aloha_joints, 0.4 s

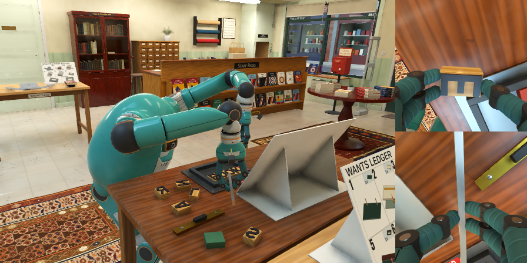R joints 113 90 -68 98 -77 96 19, 519 -350 91, 7 2 -100, -95 -30 -7, 3, tips 0 -10 145, 12 11 146, -12 10 146. L joints 140 57 -92 102 -65 84 10, 479 71 90, 1 -1 -100, 47 -88 1, 45, tips 0 31 145, 12 -31 146, -12 -31 146. Torso joints 369. Base. Camera 675 -1169 529, -30 90 -30, 95 32 2
[2.446, 0.991, -1.598, 1.772, -1.133, 1.470, 0.168, 0.36, 0.000, 0.031, 0.145, 0.012, -0.031, 0.146, -0.012, -0.031, 0.146, 1.977, 1.577, -1.186, 1.718, -1.339, 1.677, 0.331, 0.02, 0.000, -0.010, 0.145, 0.012, 0.011, 0.146, -0.012, 0.010, 0.146, 0.369, 0.000, 0.000, 0.000]

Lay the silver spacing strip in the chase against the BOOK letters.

[2.445, 0.992, -1.598, 1.771, -1.133, 1.470, 0.167, 0.24, 0.000, 0.016, 0.140, 0.012, -0.018, 0.144, -0.012, -0.018, 0.144, 2.020, 1.633, -1.134, 2.134, -1.256, 1.671, 1.205, 0.00, 0.000, 0.004, 0.138, 0.012, 0.000, 0.142, -0.012, -0.001, 0.141, 0.369, 0.000, 0.000, 0.000]
